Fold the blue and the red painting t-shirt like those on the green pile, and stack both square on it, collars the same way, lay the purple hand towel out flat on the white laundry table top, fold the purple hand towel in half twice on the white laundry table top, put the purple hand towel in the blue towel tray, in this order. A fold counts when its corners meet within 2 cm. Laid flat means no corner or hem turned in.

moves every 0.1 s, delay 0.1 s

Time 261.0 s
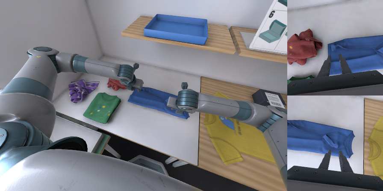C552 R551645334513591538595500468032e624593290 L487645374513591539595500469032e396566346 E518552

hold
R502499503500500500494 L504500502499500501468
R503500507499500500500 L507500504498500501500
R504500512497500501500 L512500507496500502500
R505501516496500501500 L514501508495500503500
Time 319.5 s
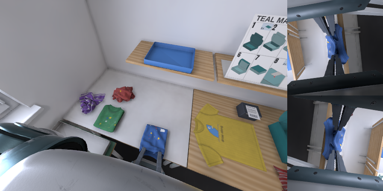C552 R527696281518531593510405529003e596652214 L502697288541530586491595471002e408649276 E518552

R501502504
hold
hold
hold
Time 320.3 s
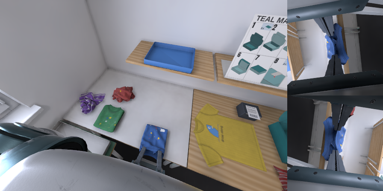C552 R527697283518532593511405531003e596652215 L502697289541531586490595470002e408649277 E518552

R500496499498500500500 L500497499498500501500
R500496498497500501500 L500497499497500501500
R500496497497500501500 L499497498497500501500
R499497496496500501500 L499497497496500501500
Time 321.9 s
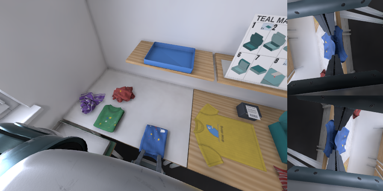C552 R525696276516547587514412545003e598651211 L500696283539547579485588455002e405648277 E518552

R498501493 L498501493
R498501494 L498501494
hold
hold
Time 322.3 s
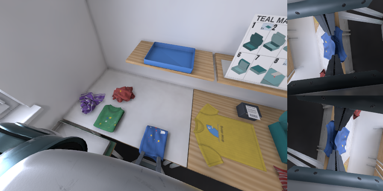C552 R525696273516547587514412545003e597651210 L500696281539547579485588455002e405648275 E518552

hold
R500500499
hold
L500499499
R500499499500500500510 L500499499500500500510
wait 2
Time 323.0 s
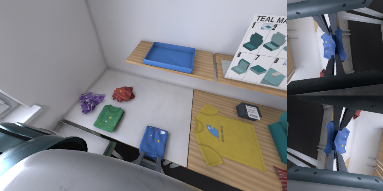C552 R525696273516547587514412545013e597651209 L500696281539547579485588455012e405648275 E518552

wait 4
L500499499499500500503
R500499498499500500500
R499499498 L499499499
R499499497498500501500 L499498498499500501500
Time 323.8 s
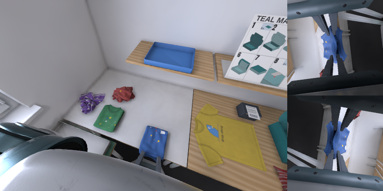C552 R525696273516547587514412545013e597651209 L500696281539547579485588454015e405648275 E518552

R499499497
R499499497498500501500 L499498497498500501500
R499499496 L499499498498500501500
R499499496498500501500 L499499497497500501500
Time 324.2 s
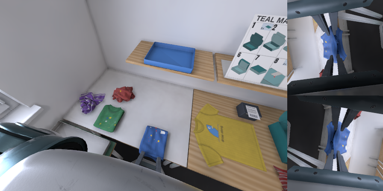C552 R524696272516549586515413547013e597651209 L499696280539549578485587453015e405648275 E518552

R499499495497500501500 L499499497497500501500
R499499495497500501500 L498499496497500501500
R499500494496500501500 L498500496497500501500
R499500494496500501510 L497501495496500501508
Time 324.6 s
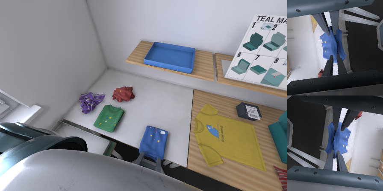C552 R524696271515552584516415549013e597651208 L499696279538552576484585450015e404648275 E518552

R499501493496500502500e503499501 L497501494496500502500
R499502493496500502524 L496502494496500502516
R500504492496500502500 L495504494495500502500
R501507492495500501519 L494507495495500501520
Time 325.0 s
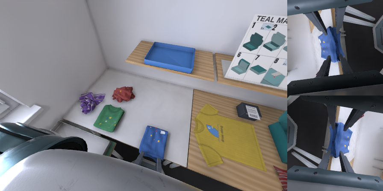C552 R524696269514556582518417553038e598651208 L498696278537556574482583447038e403648274 E518552

R502510494 L495510496e497498504
R503512496498500501520 L495513498498500501519
R503514497 L497514500
R503514498 L498513500
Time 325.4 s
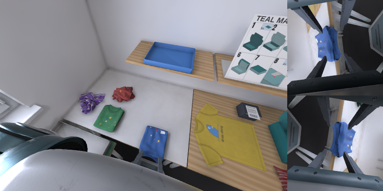C552 R524699267514559579519420557077e599650207 L496699277537560571481580443077e402647275 E518552

R502510500500500500503 L499509501
R502505501 L499505502
R502501504 L500502504501500499500
R502500506 L501500506
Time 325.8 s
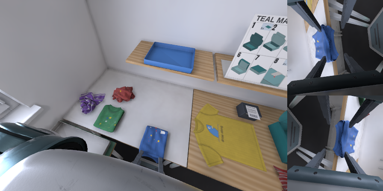C552 R525703267513559579519420557080e599650207 L496703277536560571481580443077e402647275 E518552

R503499508 L503499508
R503499509501500500500 L503499509
R503499509 L503499509
R503500508 L503500509
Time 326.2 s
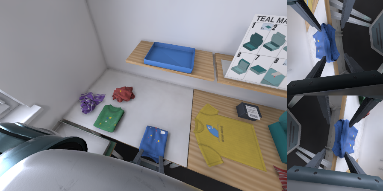C552 R526703269513559579519420557080e600650208 L496703279537559572481580443077e402647276 E518552

R503500507 L503499508
R503500506500500499497 L502499507501500500500
R502499506501500499497e503500507 L502499506
R502499505 L502500505
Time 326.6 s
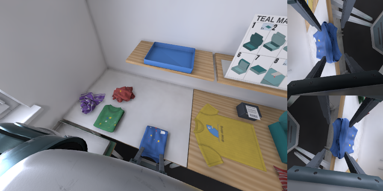C552 R527703272514559580519419556077e601650209 L497703282537559572481580444077e402646278 E518552

R501499504
R501499502500500500500
hold
hold
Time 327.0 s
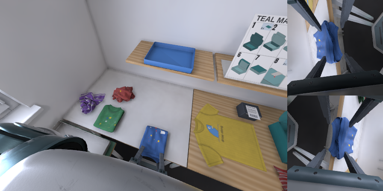C552 R527703273514558580518419556077e601650211 L498703284537559572481581444077e402646278 E518552

hold
R500500499503500499495 L500499500503500499495
R500500499506500498500 L500500500506500498500
R500501499510500497500 L500500499510500497500e505504495
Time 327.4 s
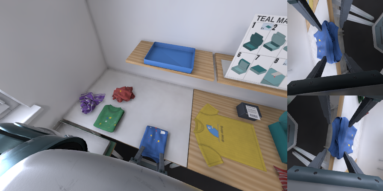C552 R527703273514557581518418555072e601650211 L498703284537557573482582445072e402646278 E518552

R500501499514500496500 L500500499514500495500
R500500499516500495500 L500500499517500494500
R499500499517500494500 L499500499517500494500
R499500498514499495500 L500500499514500495500
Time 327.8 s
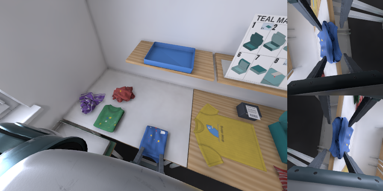C552 R528703274517543589514410541072e598651209 L498703284540543581487590459072e405648276 E518552

R499499499511499497488 L500499499511500496488
R500499500507500498500 L500498500507500498500
R501498501504500499488 L500498501504500499488
R501497501 L501497502
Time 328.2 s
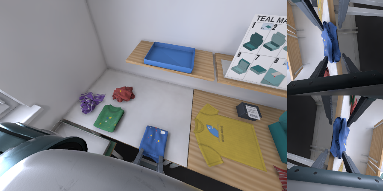C552 R527703273518531593510405529048e595652209 L498703284541531586491595471048e407650272 E518552

R501497502501500499490 L501497502501500500490
R501496502501500499490 L501496502501500500490
R501496502501500500490 L501496502501500500490
R500496502501500500490 L500496502501500500490
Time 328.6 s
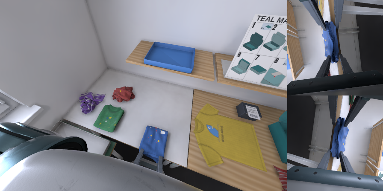C552 R528702274518529594509404528028e595652209 L498702285541529586491596472027e407650273 E518552

R500497502500500500490 L500497502500500500490
R500497502500500500490 L500497501500500500490
R501497502500500500495e502500505 L501497501500500500495
hold
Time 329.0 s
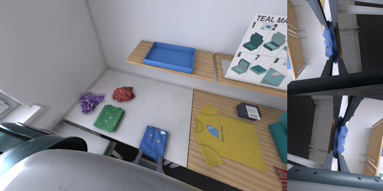C552 R528701275518529594509404528013e595652209 L498701285541529586491596472013e407649273 E518552

R500498500500500500497 L500498501500500500497
R500499499 L500499500
R500499499500500500495 L500499500500500500494
R500500499500500500495 L500499499500500500494
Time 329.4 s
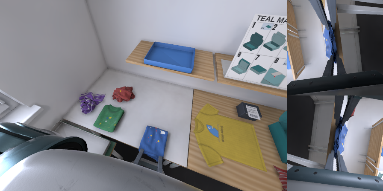C552 R528701275518529594509404528007e595652210 L498701286541529586491596472008e407649273 E518552

hold
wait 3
R500498500499500500500 L500499500499500500500
R500497500497500501500 L500498500498500501500e500498506
R500497500496500501500 L500497500496500501500
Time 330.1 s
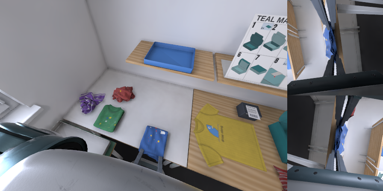C552 R528701275518529594509405528007e595652210 L498700286541529586490595472008e407649273 E518552

R501497500496500501500 L500497500495500501500
R500496501496500502500 L500496501495500501500
R500495501495500502500 L500496501495500502500
R500495501494500502500 L501495501495500502500
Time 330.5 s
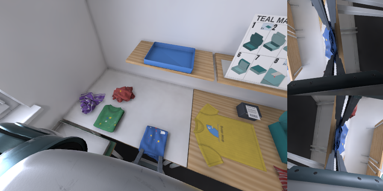C552 R528700275517534592511406533007e597651210 L498700286541534584489594467008e406649275 E518552

R501495501494500502500 L501496501494500502500
R501495502493501502500 L501495501493500502500
R501494502493501502500 L500495502492500503500
R501493503492500503500 L500494502492500503500
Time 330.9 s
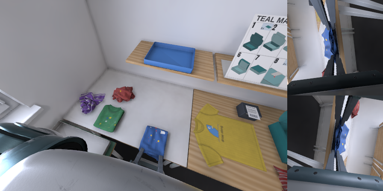C552 R528698276517541590513409539007e599650210 L499698287540541582487591461008e404648277 E518552

R502493502491500503500 L500493503491500503500
R502493503490500503500 L501492503490500503500
R501492503489500503500 L502491503489500503500
R501491504489500504500e508497509 L502491503489500504500
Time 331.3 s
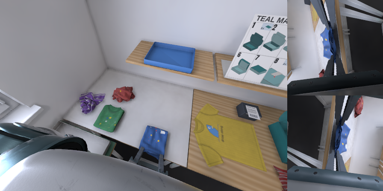C552 R529696277515551585516414548007e601649211 L499696288539551577484586451008e402646279 E518552

R501490504488500504500e508497511 L502491504488500504500
R502490505487500504500 L502491505487500504500
R503490506486500505500 L502490506486500504500e502494519
R503490507486500505500 L502490507486500505500
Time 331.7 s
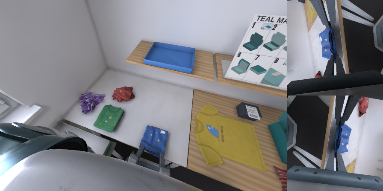C552 R529693279513563577520422560007e604648214 L499694289536563569480578440008e402645283 E518552

R503489508485500505500 L503489508486500505500
R503488510485500505500 L503488509485500506500
R503487510484500505500 L504487510484500505500
R503486511484500506500 L504485512484500505500
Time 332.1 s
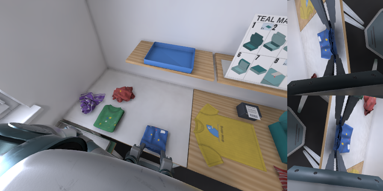C552 R530690281509576565524435572007e606647219 L500690292532575557476565428007e403643290 E518552

R504484512484500506500 L504484513484500506500
R505482515484500506500 L505482514483500506500
R505479517483500505500 L506480517483500506500
R507477520483500505500 L507477519483500506500
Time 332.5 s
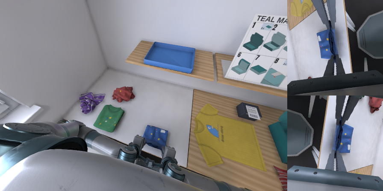C552 R532685286503587550528451583007e608646227 L502685296527587542472549417007e406640299 E518552

R507474522483500505500e502491543 L508474522484500505500e519484539
R508473523484500505500e502489543 L508473523484500505500
R508472524485500505500e503486544 L509472524485500505500
R509472525486500505500e509479548 L509472524486500505500
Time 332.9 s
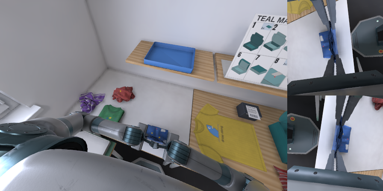C552 R534677293498595532530470591007e608643241 L504677303521594525470530410007e412635310 E518552

R508472525488500504500e516470553 L509471525488500504500
R509472526490500503500e522462555 L509472525490500503500e515472538
R509473526492500503500e525457552 L509473526492500503500e512462544
R509474525493501503500e524456545 L509474525493500502500e511458545
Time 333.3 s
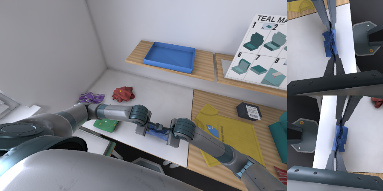C552 R537668301493598518531485594007e612635257 L507668312517598510469515406007e417628322 E518552

R508475522494501502500e521458539 L508474523494500502500e509462536
R507475519494500502500e518460534 L507475519494500502500e508465530
R506476516494500502500e516461530 L505476516495500502500e507467527
R505477513e515463526 L504477513496500502500e506472522
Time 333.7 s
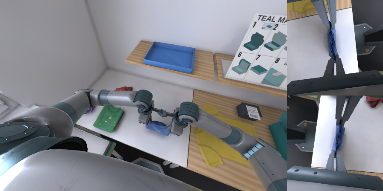C552 R539660309491599511532492595007e619621271 L510660320514599503468507405007e420616334 E518552

R504478511497500501500e514463523 L504478511497500501500e505479517
R503479508498500501500e513464521 L503479508e505483512
R502480507498500501500e512465519 L502480506498500500500e504480513
R502481505e508473514 L502481505e503478514
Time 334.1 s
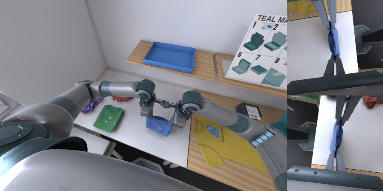C552 R541653314490599507532497595007e623608279 L511653324513599499468503405007e422607341 E518552

R502482504e505481510 L502482505e502477513
R502483503499500501500 L501484504499500501500
R501484503 L501484503
R501485503499500500500e502487507 L501485502
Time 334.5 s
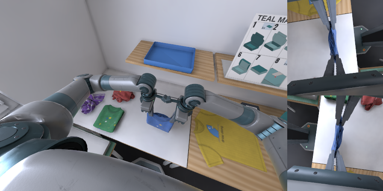C552 R542647316489599506532498595007e626601283 L512647326512599498468502405007e423600345 E518552

R500486502499500500500e503485508 L501486501499500500500
R500490501499500500500e501487507 L500490501
hold
hold
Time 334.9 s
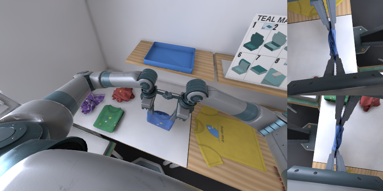C552 R542642317489599505532499595007e626596286 L512643327512599497469501405007e424598347 E518552

hold
hold
B500500502
B500500510
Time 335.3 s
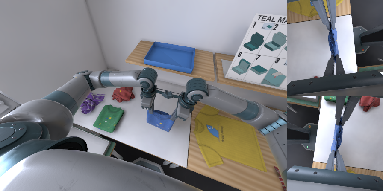C552 R542642317489599504532500595007e626596286 L512642327512599497469501405007e424597347 E518552

B500501524
B500502540
B500503553
B500503563
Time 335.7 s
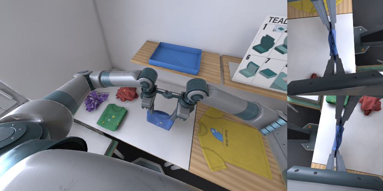C552 R542642317488599504532500595007e626596286 L512642327512599497469501405007e423597347 E518552

B500503570
B500503573
B499503572
B499503568
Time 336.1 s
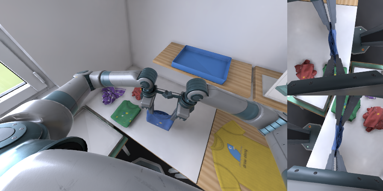C552 R542642317489599504532500595007e626596286 L512642327512599497468501405007e424597347 E518552

B500502560
B500502548
B500502535
B500501519
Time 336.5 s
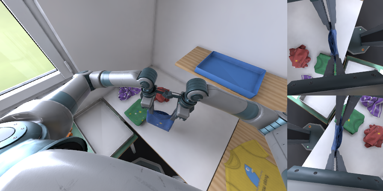C552 R542642317489599504532500595007e627596286 L512642327512599497468501405007e425597347 E518552

hold
hold
hold
hold
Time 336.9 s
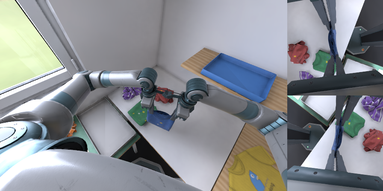C552 R542642317489599504532500595007e626596286 L512642327512599497468501405007e424597347 E518552

hold
hold
hold
hold
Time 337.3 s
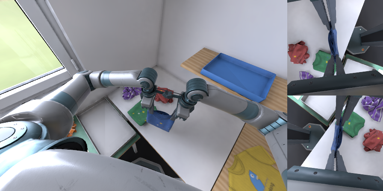C552 R542642317489599504532500595007e626596286 L512642327512599497468501405007e424597347 E518552

hold
hold
R498499500500501500500 L498499500500501500500
R495499500 L496499501
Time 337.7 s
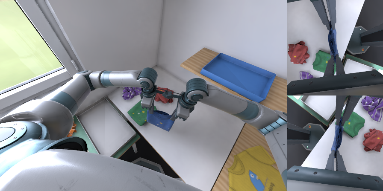C552 R542642317489599504532500595007e626596286 L512642327512599497468501405007e424597347 E518552

R493499501500502500500 L494499503500501500500
R493499501 L494499503500501500500
R493499501501502500500 L493499503500502500500
R493499501 L493499503501502500500
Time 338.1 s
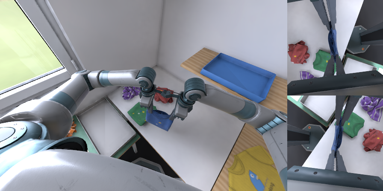C552 R540642317489599504534500594007e625596287 L511642328512599496467501406007e423597347 E518552

R492499501501502500500e495498506 L493499503501502500500
R491499501500502500500e495493509 L493499503501502500500
R491499502500502500500e495490510 L493499504500502500500
R490499502500503500500e495488511 L492499504500502500500
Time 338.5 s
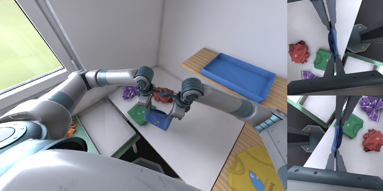C552 R537642318489599505536499593007e623596289 L508642330512599497464502407007e420596346 E518552

R490499502e492492510 L491499505500503500500
R490499502500503500500 L491499504500503500500
R489499502501503500500 L490499505500503500500
R488499502501503500500 L490499505501503500500
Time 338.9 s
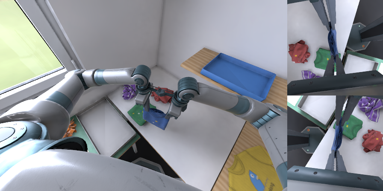C552 R534642319489599505539499592007e621593292 L505642332512599496461501408007e417595346 E518552

R487499502501503500500 L489499506501503500500
R486499503500504500500 L488499506501504499500
R485499503500504500500 L487499507500504499500
R484499503500504500500 L487500507500504500500
